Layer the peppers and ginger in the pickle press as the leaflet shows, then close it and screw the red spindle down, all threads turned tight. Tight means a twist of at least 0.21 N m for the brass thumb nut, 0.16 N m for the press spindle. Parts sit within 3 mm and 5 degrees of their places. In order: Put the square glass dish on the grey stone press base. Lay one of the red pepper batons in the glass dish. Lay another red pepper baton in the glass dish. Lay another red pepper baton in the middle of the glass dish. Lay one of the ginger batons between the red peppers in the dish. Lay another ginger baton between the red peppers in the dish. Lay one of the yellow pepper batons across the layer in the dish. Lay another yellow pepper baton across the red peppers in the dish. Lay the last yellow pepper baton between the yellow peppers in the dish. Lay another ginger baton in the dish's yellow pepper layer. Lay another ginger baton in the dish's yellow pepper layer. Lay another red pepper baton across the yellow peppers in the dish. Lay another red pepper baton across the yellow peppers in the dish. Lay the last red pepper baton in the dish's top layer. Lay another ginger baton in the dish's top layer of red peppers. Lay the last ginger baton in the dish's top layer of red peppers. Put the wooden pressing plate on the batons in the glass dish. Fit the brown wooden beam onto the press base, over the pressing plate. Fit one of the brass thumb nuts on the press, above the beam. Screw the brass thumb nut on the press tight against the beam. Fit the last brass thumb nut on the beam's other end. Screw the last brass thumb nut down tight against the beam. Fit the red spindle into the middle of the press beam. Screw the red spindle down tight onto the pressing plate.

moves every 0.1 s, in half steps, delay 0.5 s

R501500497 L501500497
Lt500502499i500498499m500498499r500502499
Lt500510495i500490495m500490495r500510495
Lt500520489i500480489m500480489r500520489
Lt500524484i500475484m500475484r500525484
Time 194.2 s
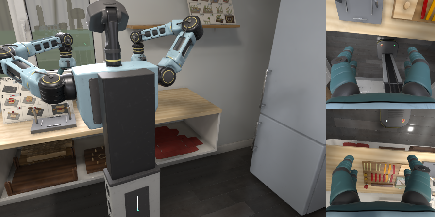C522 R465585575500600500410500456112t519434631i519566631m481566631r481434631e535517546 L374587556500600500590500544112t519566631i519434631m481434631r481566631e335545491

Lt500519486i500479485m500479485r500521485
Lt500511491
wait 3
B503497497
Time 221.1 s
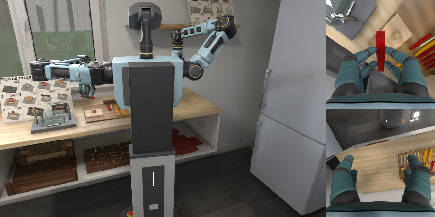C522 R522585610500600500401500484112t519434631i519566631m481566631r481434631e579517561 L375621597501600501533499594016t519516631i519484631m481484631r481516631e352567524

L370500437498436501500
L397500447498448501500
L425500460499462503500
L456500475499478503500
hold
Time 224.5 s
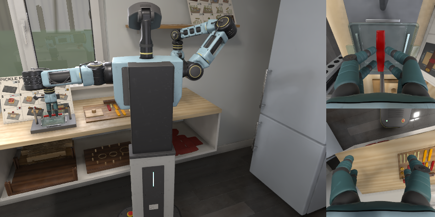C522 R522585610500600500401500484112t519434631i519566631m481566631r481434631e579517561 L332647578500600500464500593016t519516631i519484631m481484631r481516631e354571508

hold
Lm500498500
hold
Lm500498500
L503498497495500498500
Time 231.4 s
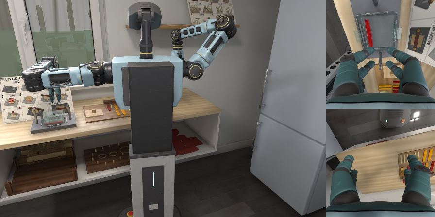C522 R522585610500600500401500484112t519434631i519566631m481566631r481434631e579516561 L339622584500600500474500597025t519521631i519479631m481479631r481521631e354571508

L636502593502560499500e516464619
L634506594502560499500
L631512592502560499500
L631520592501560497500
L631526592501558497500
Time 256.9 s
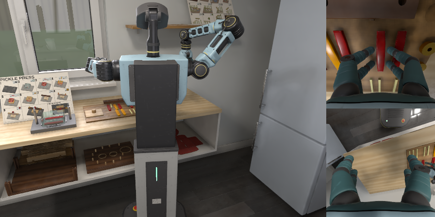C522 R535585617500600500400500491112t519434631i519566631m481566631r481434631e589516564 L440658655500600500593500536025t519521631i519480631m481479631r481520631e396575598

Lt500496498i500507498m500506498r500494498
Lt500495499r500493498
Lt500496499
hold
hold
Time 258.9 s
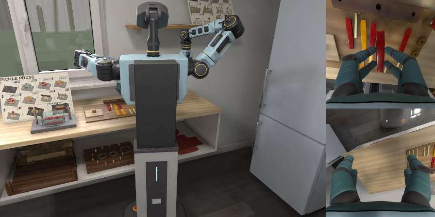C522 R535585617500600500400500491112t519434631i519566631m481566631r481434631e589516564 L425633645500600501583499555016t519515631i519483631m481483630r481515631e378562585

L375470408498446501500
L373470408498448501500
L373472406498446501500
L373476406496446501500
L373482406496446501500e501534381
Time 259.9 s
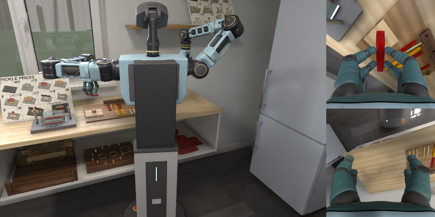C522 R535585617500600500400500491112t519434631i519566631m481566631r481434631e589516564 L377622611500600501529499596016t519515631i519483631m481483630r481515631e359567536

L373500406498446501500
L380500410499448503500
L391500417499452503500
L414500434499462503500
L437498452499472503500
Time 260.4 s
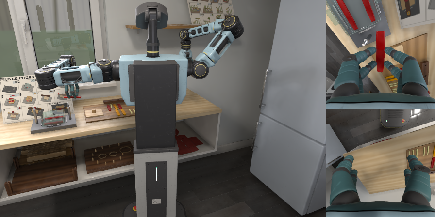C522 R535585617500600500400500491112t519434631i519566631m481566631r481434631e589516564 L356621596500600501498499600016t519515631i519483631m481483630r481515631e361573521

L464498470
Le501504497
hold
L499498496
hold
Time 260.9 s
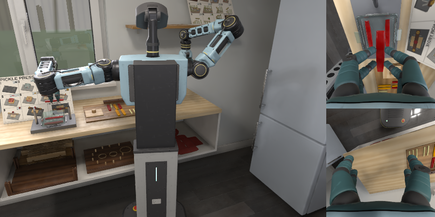C522 R535585617500600500400500491112t519434631i519566631m481566631r481434631e589516564 L334622581500600501466499594016t519515631i519483631m481483630r481515631e365576511

hold
hold
hold
hold
hold
hold
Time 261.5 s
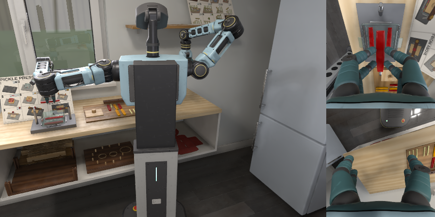C522 R535585617500600500400500491112t519434631i519566631m481566631r481434631e589517564 L331622579499600500463500593016t519515631i519483631m481483630r481515631e365576510

L504510499
L504526499
L506556498499500498500
L506584498e502508499
L504608499e501508502
L504618499e499508504
L501614497e498506507
L502600495e497504510
L502576495e497504510
L502554495
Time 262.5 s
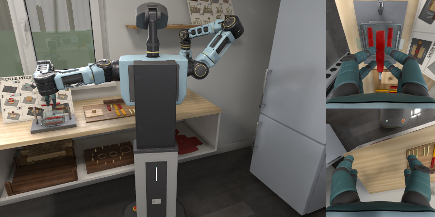C522 R535585617500600500400500491112t519434631i519566631m481566631r481434631e589516564 L332630579500600500463500593016t519515631i519483631m481483630r481515631e365577510

L503530497
hold
L502504499
hold
hold
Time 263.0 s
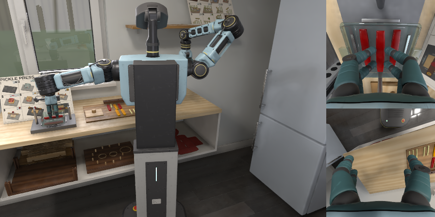C522 R535585617500600500400500491112t519434631i519566631m481566631r481434631e589516564 L332649579501600499463501593016t519515631i519483631m481483630r481515631e365578512

hold
hold
hold
L504498499
hold
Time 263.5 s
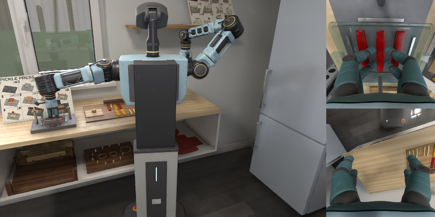C522 R535585617500600500400500491112t519434631i519566631m481566631r481434631e589516564 L332653579500600500463500593016t519515631i519483631m481483630r481515631e364578513

hold
L504498499
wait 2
L504498499500498500500t500498500i500504499m500503500r500498500
Lt500499500i500499500m500501500r500499500
Lt500502500i500498500m500498500r500502500
L501500497t500503500i500497500m500497500r500503500
hold
Lt500501500i500499500
L501494497m500501500
L501484497r500501500
L501466497t500501500r500502500
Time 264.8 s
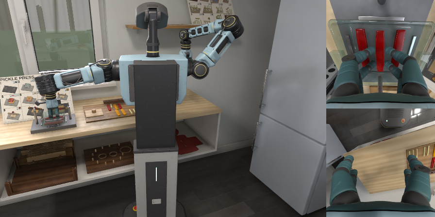C522 R535585617500600500400500491112t519434631i519566631m481566631r481434631e589516564 L332653579500600500463500593020t519517631i519481631m481481631r481517631e364578513

L502446499
L502422499t500512500i500489500m500488500r500512500e504498488
L502396499t500524500i500477500m500476500r500523500e504498488
L502380499t500528500i500472500m500471500r500528500e504502492
L504372499e501500497
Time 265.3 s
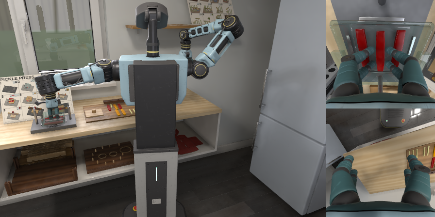C522 R535585617500600500400500491112t519434631i519566631m481566631r481434631e589516564 L332651579500600500462500593022t519518631i519480631m481481631r481519631e365577512

L503386497
L503412497
L501442497
L501468497
hold
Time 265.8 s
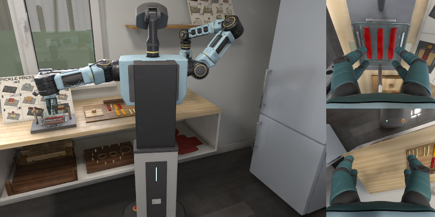C522 R535585617500600500400500491112t519434631i519566631m481566631r481434631e589516564 L332633579500600500462500593073t519545631i519456632m481456631r481544632e366577510

hold
hold
hold
hold
hold
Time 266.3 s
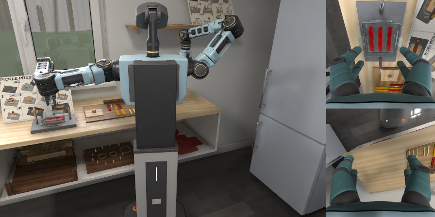C522 R535585617500600500400500491112t519434631i519566631m481566631r481434631e589516564 L332622579500600500462500593081t519548631i519451631m481451631r481549631e365577511

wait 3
L504508499t500489500i500511500m500511500r500490500
L504520499t500488500i500512500m500513500r500488500
L504542499t500488500i500512500
L503556497t500488500i500512500m500512500r500489500
L503558497t500488500i500512500m500512500r500488500
L505548496t500488500i500512500m500512500r500488500e504510494
L505530496t500489500i500512500m500512500r500488500e503510497
L503514497t500495500i500505500m500505500r500494500e503510497
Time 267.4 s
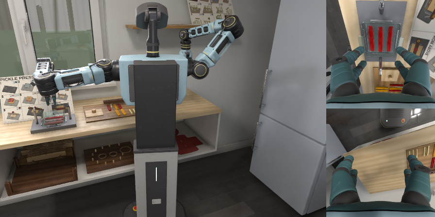C522 R535585617500600500400500491112t519434631i519566631m481566631r481434631e589516564 L332623579500600500463500593063t519539631i519460631m481460631r481541631e365576511

Lt500496500i500506500m500505500r500494500e501502497
Lt500498499i500503499r500497499
Lt500495498i500508498m500507498r500493498
Lt500498499i500503499m500502499r500497499
Lt500496499i500506498m500506498r500494498
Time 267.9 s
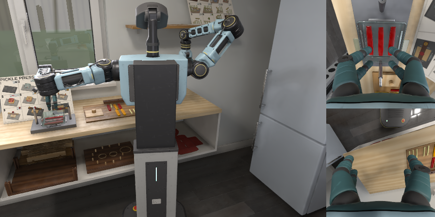C522 R535585617500600500400500491112t519434631i519566631m481566631r481434631e589516564 L333633579500600500462501593031t519523631i519475631m481476631r481525631e366577510

Lt500501501i500501500m500501500r500499500
Lt500498500i500504499m500505499r500496499
Lt500503501i500497501m500497501r500502501
hold
hold
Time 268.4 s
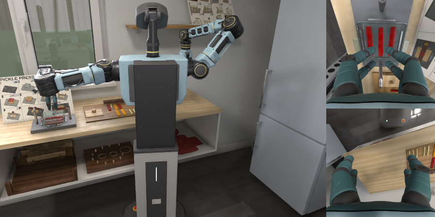C522 R535585617500600500400500491112t519434631i519566631m481566631r481434631e589516564 L332633579500600500462500593018t519518630i519483630m481483630r481517630e366577510

Li500498501m500498501r500502501
L504500499
L502510499
L502524499
L501552497
L501574497
L503586497e498506507
L503584497
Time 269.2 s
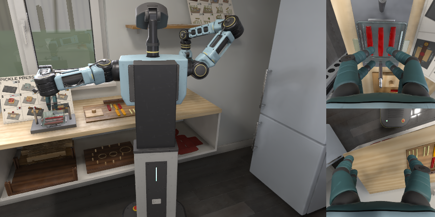C522 R535585617500600500400500491112t519434631i519566631m481566631r481434631e589516564 L333633579500600500462500593023t519520631i519480631m481480631r481520631e366577510

L503568497
L501550497
L501530497
hold
hold
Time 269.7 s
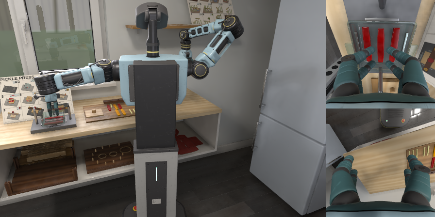C522 R535585617500600500400500491112t519434631i519566631m481566631r481434631e589516564 L332645579501600499462501593023t519520631i519480631m481480631r481520631e365577511

L503500497t500496500i500505500m500505500r500495500
hold
Lt500496500
Li500504499m500504499r500496499
Lt500497499i500506498m500506498r500494498
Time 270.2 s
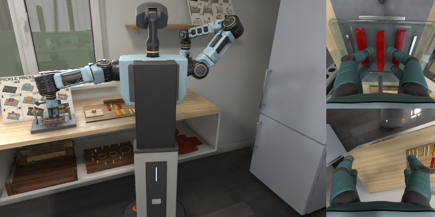C522 R535585617500600500400500491112t519434631i519566631m481566631r481434631e589516564 L332653579500600500462500593023t519520631i519480631m481480631r481520631e364578513

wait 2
L499496498
L497494499
L497496499501502502500
L497498499
L497500499
hold
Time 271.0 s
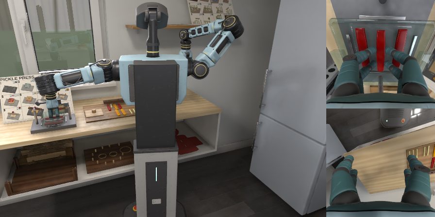C522 R535585617500600500400500491112t519434631i519566631m481566631r481434631e589516564 L333653579500600500462500593017t519517631i519484631m481484631r481516631e365578512

hold
L501498497
hold
hold
hold
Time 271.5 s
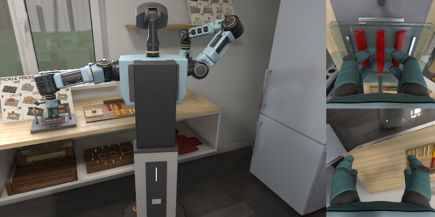C522 R535585617500600500400500491112t519434631i519566631m481566631r481434631e589516564 L332653579500600500463500593017t519517631i519484631m481484631r481516631e365577512

Lt500498499i500504499m500503499r500496499
Lt500499500i500501500m500501500r500499500
Lt500501500i500499500m500499500r500501500
Lt500503500i500497500m500497500r500503500
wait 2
L502496499
L502488499
L501474497
L501456497
L503438497t500506500i500494500m500493500r500506500e505506490
L504410499t500518500i500482500m500481500r500518500
L504386499t500528500i500471500m500471500r500529500
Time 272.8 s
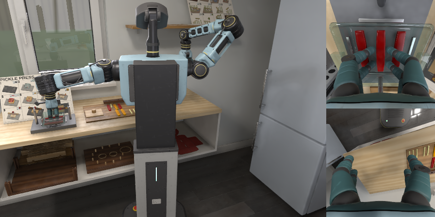C522 R535585617500600500400500491112t519434631i519566631m481566631r481434631e589516564 L332653579500600500463500593023t519520631i519481631m481481631r481519631e365577512

L501374497
L501378497e498492501
L503400497t500505500e498498505
L503426497
L501456497
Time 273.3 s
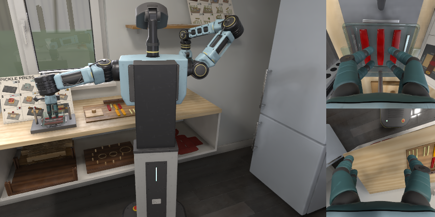C522 R535585617500600500400500491112t519434631i519566631m481566631r481434631e589516564 L332645579499600500463499593034t519526631i519476631m481475631r481524631e365578511

hold
L501490497
hold
hold
hold
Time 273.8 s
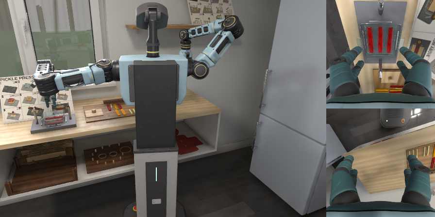C522 R535585617500600500400500491112t519434631i519566631m481566631r481434631e589516564 L332624579499600501463499593081t519549631i519452631m481452631r481548631e366577510

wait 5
L514498504
L531498510501500497500
L563498523502500495500
L592498534
L619498544504500492500e498506507
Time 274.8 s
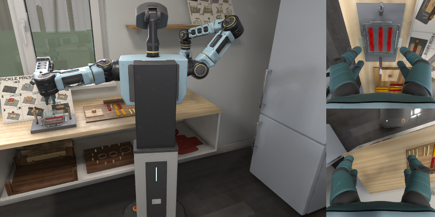C522 R535585617500600500400500491112t519434631i519566631m481566631r481434631e589516564 L332621579500600500463500593081t519549631i519451631m481451631r481549631e365577510

L638498552504500492500
L649498557503500490500
L653498557503502490500
L655498557504502488500e483488542
L655498557504500488500e481486555
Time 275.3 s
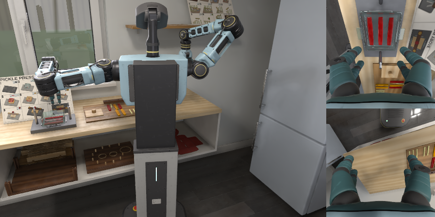C522 R535585617500600500400500491112t519434631i519566631m481566631r481434631e589516564 L340621582501600501463500593081t519549631i519451631m481451631r481549631e365576510

L657502556504500488500e479480568
L655504557504500488500e480476579
L655514557504500488500
L655520557504500488500
L654526555505500490500
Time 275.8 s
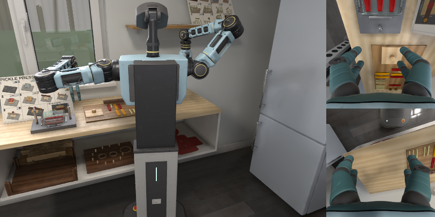C522 R535585617500600500400500491112t519434631i519566631m481566631r481434631e589516564 L370622594506600503464500593081t519549631i519451631m481451631r481549631e363575517

L654528555505500490500
L652530556505500490500
L652530556504500488500
L653532557504500488500
L652532556504500488500
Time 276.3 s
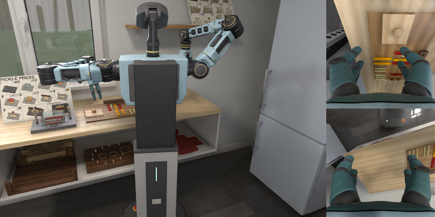C522 R535585617500600500400500491112t519434631i519566631m481566631r481434631e589516564 L399624606512599505463500593082t519549631i519451631m481451631r481549631e359569534

L650538556506500487500e561484640
L642548551e571494632
L615568541506500492500e564506607
L581582527
L548580515
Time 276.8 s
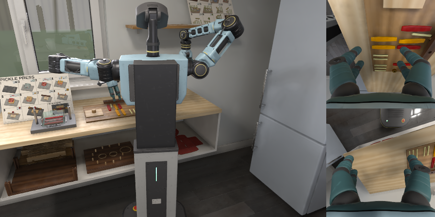C522 R535585617500600500400500491112t519434631i519566631m481566631r481434631e589516564 L427630617517598506463500593082t519549631i519451631m481451631r481549631e363562561

L523566505
L509542501503500497500
L502522499
hold
hold
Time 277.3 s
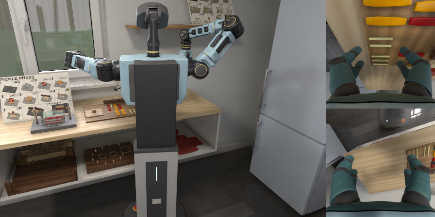C522 R535585617500600500400500491112t519434631i519566631m481566631r481434631e589516564 L447643625521597508464500593082t519549631i519451631m481451631r481549631e375564581

hold
hold
hold
hold
L499500498
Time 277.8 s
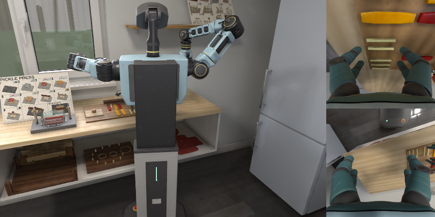C522 R535585617500600500400500491112t519434631i519566631m481566631r481434631e589516564 L448648625523597509464500593082t519549631i519451631m481451631r481549631e376566583

hold
hold
hold
L499498498
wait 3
L499508498
L499518496
L499532496
L499542496
L499544498
L499538498
hold
hold
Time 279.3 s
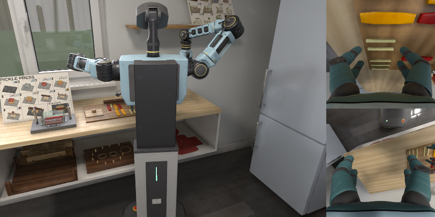C522 R535585617500600500400500491112t519434631i519566631m481566631r481434631e589516564 L448649625523597509463500593082t519549631i519451631m481451631r481549631e376567583

L499504498500500500500
Lt500495500i500505500m500505500r500495500
Lt500492500i500513500m500513500r500487500
Lt500479499i500532497m500532497r500468497
Lt500467494i500548487m500548487r500452487
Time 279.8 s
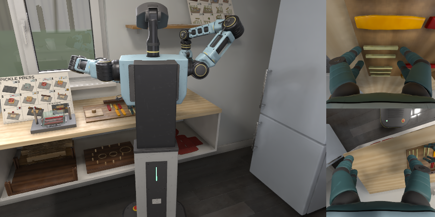C522 R535585617500600500400500491112t519434631i519566631m481566631r481434631e589516564 L448656625523597509464500593082t519549631i519451631m481451631r481549631e377570584

Lt500475496i500541491m500533491r500467491
Lt500485499i500530496m500507499r500493499
Lt500495501i500519499m500480507r500520507
Lt500503501i500507500m500469508r500531508
Lt500504500i500503500m500472504r500528504
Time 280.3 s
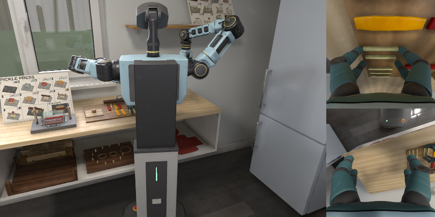C522 R535585617500600500400500491112t519434631i519566631m481566631r481434631e589516564 L448657625522597509464500593070t519542631i519455631m481469631r481531631e377570584

Lt500503500i500502500m500481501r500520501
Li500502500m500489500
L499498498t500501500i500501500m500494500r500506500
L499488498m500496500r500504500
L499472498i500501500
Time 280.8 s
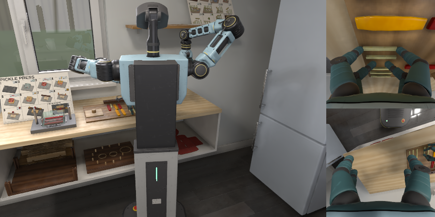C522 R535585617500600500400500491112t519434631i519566631m481566631r481434631e589516564 L448657625522597509464500593071t519542631i519456631m481472631r481528631e377570584

L499440498t500498500i500503500m500500499r500500499
Re497500503 L497414497500502500500t500496500i500506500m500504500r500496500e486460484
L482396491500508500500t500495500i500508500m500507500r500493500
L462392481500516500500i500506500m500504500r500496500
L426408468500528500500
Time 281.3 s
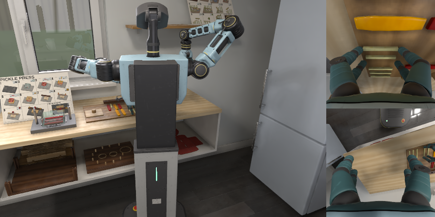C522 R535585617500600500400500491112t519434631i519566631m481566631r481434631e589516564 L448656625523597509464500593074t519545631i519455631m481457632r481543632e377570584

L394426456498540501500t500497500i500504500m500499500r500501500
L370446447498550501500
L360456442498554501500t500498500i500503500m500498500r500502500
L355462440498556501500
L355464440498558501500m500498500
